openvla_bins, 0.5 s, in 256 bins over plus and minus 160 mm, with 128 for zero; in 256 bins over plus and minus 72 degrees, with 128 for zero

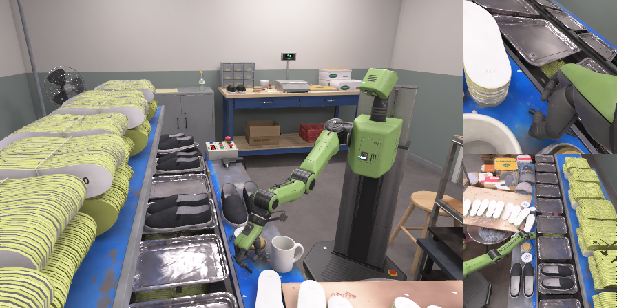R 62 372 1000, 8 97 25, -79 22 -58, 12, tips 17 28 106, 17 66 107, 7 44 74, -10 40 66. Camera 1402, 0 -94 -35

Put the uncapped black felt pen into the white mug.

128 135 131 128 128 128 0 129 140 125 129 119 125 127 128 126 128 128 127
